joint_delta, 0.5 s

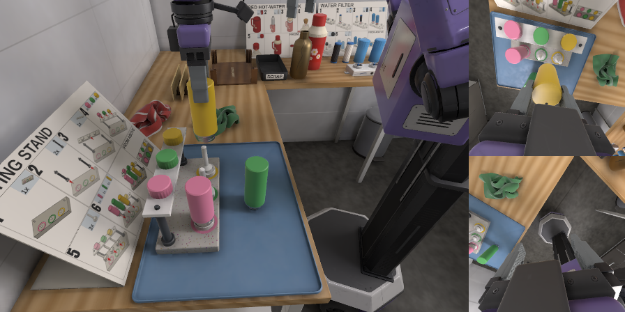R joints 154 34 59 105 105 110 -135, 394 -117 380, 0 0 -100, -41 -91 0, 94. L joints 152 -14 -27 86 50 -90 22, 527 327 312, 0 1 -100, 36 -93 -1, 53. Torso joints 743. Camera 317 741 529, 25 -71 -66, -95 -32 -1

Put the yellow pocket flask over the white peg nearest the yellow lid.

R500501500501500500500500 L448513577476451580542490
